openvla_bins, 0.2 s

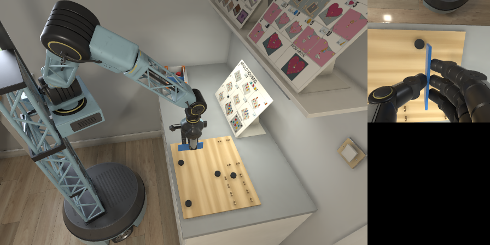R 34 101 1057, -3 65 76, -16 -76 63, 0, tips 0 -14 175, 30 9 178, 0 9 177, -30 9 178. Camera 966, 1 -70 -71

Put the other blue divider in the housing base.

122 97 159 128 129 129 0 128 128 128 128 128 128 128 128 128 128 128 128
